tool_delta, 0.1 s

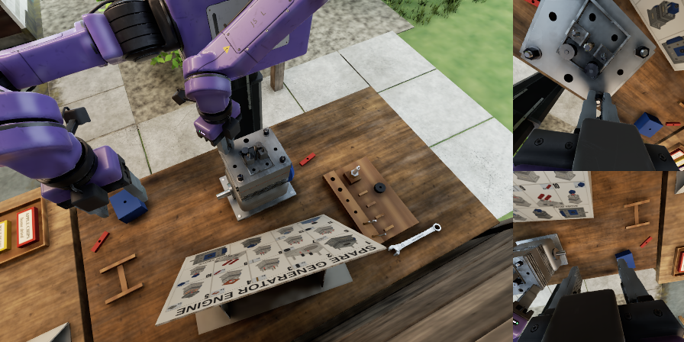R -259 414 158, 0 100 0, -91 0 -41, 60. L -97 518 340, 0 100 0, -60 0 -80, 12. Base. Camera 1539, -3 89 46, 100 4 0

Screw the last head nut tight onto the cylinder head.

R500500500 L500500500500500523488 B500500500
